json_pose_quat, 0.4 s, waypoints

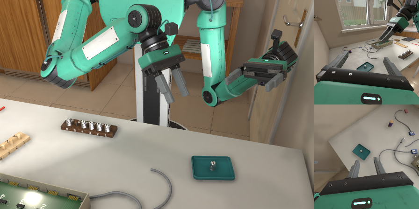R 574 203 202, 41 50 -76, 82 -57 6, 44. L 471 383 200, 84 -54 -7, -54 -80 -25, 110. Camera 1175 265 584, -81 -15 -56, -19 98 1
{"right": {"position": [0.574, 0.203, 0.202], "rotation": [0.133, -0.827, -0.445, -0.317], "gripper": 0.044}, "left": {"position": [0.471, 0.383, 0.200], "rotation": [0.110, 0.670, -0.294, 0.673], "gripper": 0.110}}

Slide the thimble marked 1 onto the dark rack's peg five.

{"right": {"position": [0.591, 0.266, 0.127], "rotation": [0.104, -0.852, -0.466, -0.214], "gripper": 0.036}, "left": {"position": [0.467, 0.382, 0.200], "rotation": [0.110, 0.670, -0.295, 0.673]}}
